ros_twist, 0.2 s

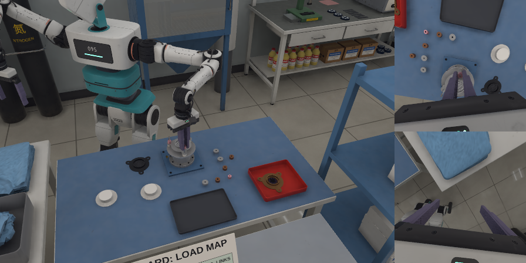R 395 -322 226, 0 0 -100, 0 -100 0, 128. L 328 530 141, 0 0 -100, 85 -53 0, 15. Base. Camera 1271 948 1068, -72 -27 -63, -35 94 0

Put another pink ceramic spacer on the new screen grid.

right_twist: {linear: {x: 0.000, y: 0.000, z: 0.000}, angular: {x: 0.00, y: 0.00, z: 0.00}}
right_gripper: {position: 0.128}
left_twist: {linear: {x: -0.003, y: -0.001, z: 0.015}, angular: {x: 0.00, y: 0.00, z: 0.00}}
left_gripper: {position: 0.000}
cmd_vel: {linear: {x: 0.000, y: 0.000}, angular: {z: 0.00}}
